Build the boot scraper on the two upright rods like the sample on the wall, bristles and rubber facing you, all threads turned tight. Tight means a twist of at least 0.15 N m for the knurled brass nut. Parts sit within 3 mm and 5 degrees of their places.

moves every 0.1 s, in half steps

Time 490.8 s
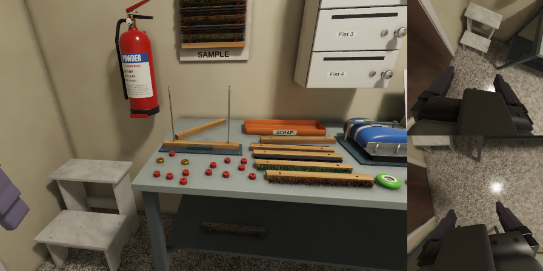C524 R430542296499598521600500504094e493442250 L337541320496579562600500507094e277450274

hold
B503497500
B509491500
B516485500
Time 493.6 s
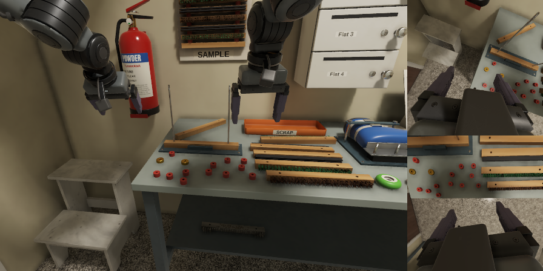C524 R530542374499598521600500504094e593442329 L437541399496579561600500507094e377450353

hold
hold
hold
hold
R500516516506504499460 L513512494500506500460
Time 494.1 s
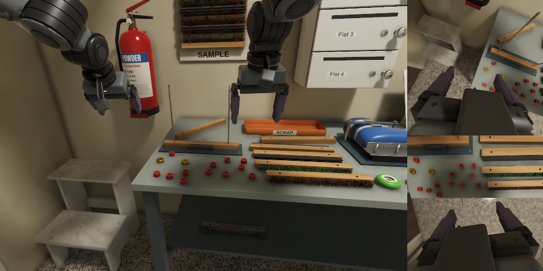C524 R530542374499598521600500504094e592442329 L437541399496579561600500506094e377450352

R501534532513510499460 L530528488502512499460
R502556553521518496460 L549546484503520501460
R501574567527526495500 L564560478503526501500
R499588575533532496460 L573572474502530499460
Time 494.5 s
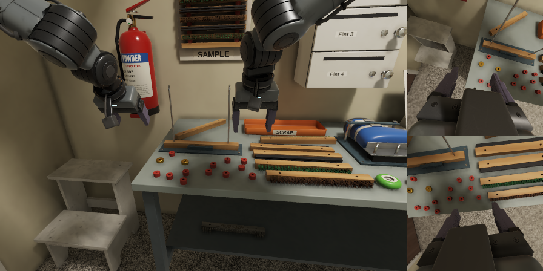C524 R530554385506594535599498490069e583450329 L447551395505578563600500492069e383456353

R501592574534532498467 L578576474503532498467
R504592572533528496500 L581580472503536498500
R505588570529524494500 L580580470502540499500
R503572559524518493500 L574578471502540499500
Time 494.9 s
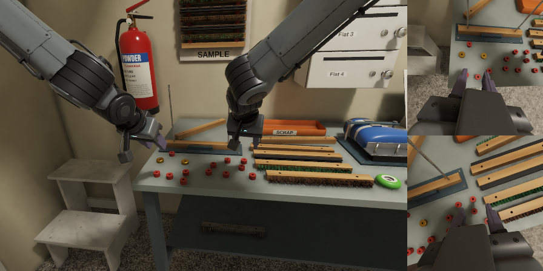C524 R531574401518582554595500468040e563465335 L465568388522576561594500466036e396465356

R504554545517512494500 L569574474502538499500
R505536527511508495500 L556560477502534499500
R504524518508504498500 L541542482500526500500
R499514510503502498500 L525528487500518500500
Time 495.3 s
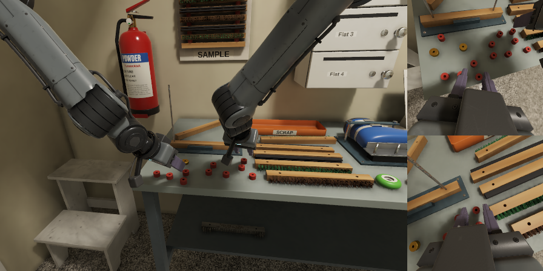C524 R532583409525575561592500462036e552472343 L477581384537574556583501444036e407471361

R500508504 L518520491499512498500
L511514495
R503500501500500500500 L506508499500504500500
R502500499
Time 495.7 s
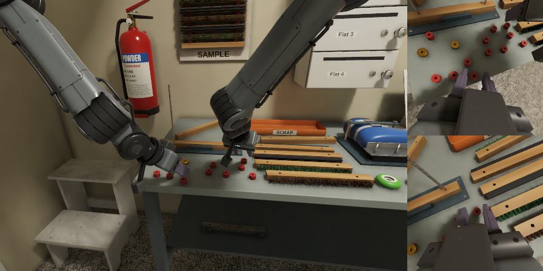C524 R532584410526574562592500461036e551473344 L480584383541574553579500439036e410473363

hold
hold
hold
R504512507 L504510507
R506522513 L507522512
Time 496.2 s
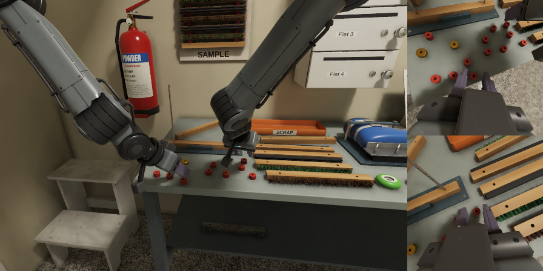C524 R532585410526575561592500461036e550473345 L480585383541574553579500438036e411473363

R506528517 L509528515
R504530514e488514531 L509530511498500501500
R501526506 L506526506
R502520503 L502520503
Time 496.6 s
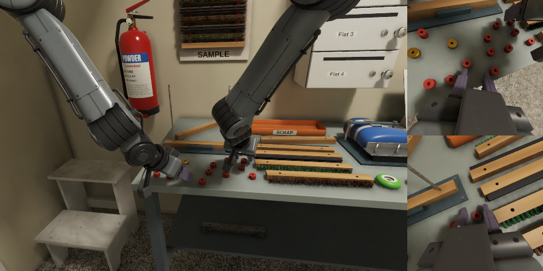C524 R533591413526574562592500461036e548476350 L482591386541574553579500438036e419475366

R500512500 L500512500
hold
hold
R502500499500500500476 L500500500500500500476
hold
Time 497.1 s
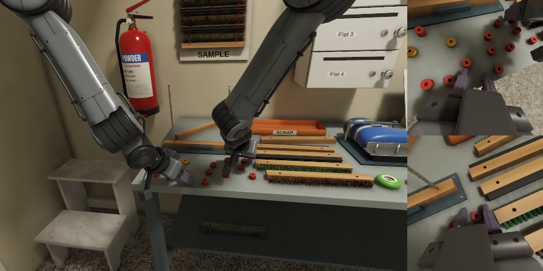C524 R533593413526574562592500461036e546476352 L482593386541575552579500438036e421475366

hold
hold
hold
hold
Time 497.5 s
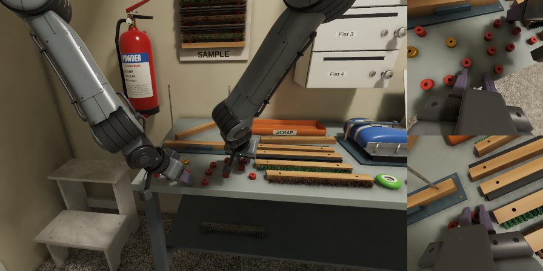C524 R533593413526574562592500461021e546476352 L482593386541575552579500438036e421475366

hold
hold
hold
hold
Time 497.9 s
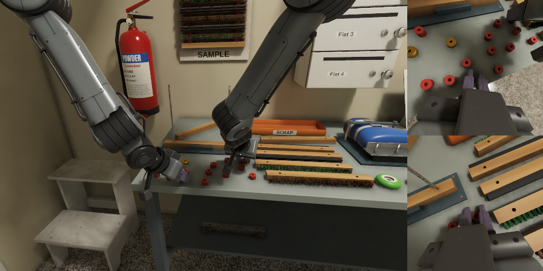C524 R533593413526574562592500461021e546476352 L482593386541575552579500438012e421475366

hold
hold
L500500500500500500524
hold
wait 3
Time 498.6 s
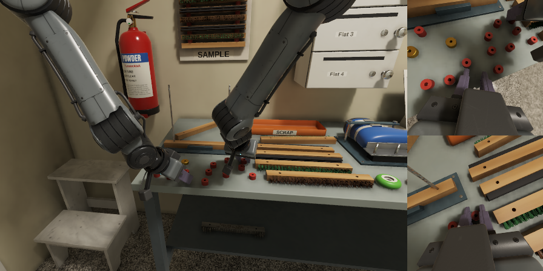C524 R533593413526574562592500461021e546476352 L482593386541575552579500438035e421475366

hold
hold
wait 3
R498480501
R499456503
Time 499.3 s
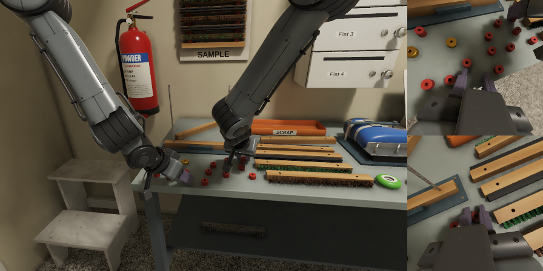C524 R533590413526575561592500461021e548476350 L482593386541575552579500438036e421475366

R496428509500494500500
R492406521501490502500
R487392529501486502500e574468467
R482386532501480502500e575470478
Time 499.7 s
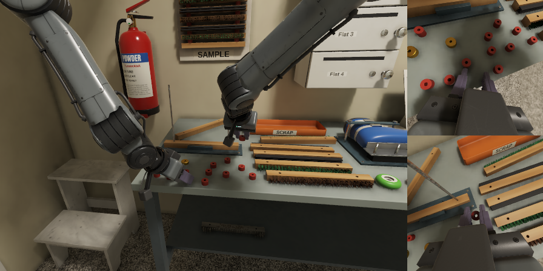C524 R531569418519575563595501470021e561470341 L482593386541575552579500438036e421475366

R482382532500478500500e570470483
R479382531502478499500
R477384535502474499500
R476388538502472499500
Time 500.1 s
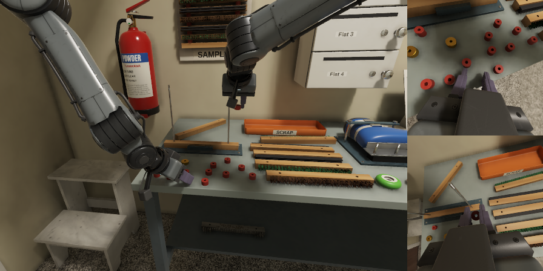C524 R526543425508575566599501488021e575463338 L482593386541575552579500438036e421475366

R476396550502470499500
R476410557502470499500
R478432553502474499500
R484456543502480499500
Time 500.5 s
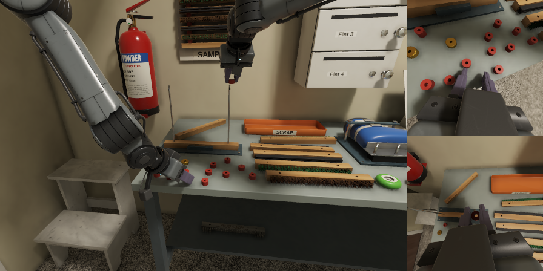C524 R521526436495575566600500508021e583461342 L482593386541575553579500438036e421475366

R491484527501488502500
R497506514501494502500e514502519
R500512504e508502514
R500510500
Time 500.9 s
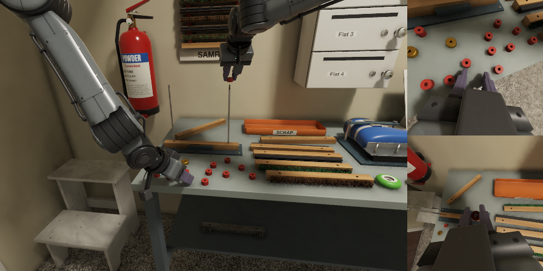C524 R521526439492574567599500512021e586462346 L482593386541575552579500438036e421475366

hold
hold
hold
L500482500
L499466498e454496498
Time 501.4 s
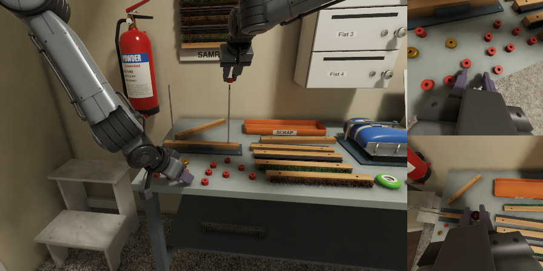C524 R521526439492574567599500512021e586462346 L483591386541574553579500438036e419475366

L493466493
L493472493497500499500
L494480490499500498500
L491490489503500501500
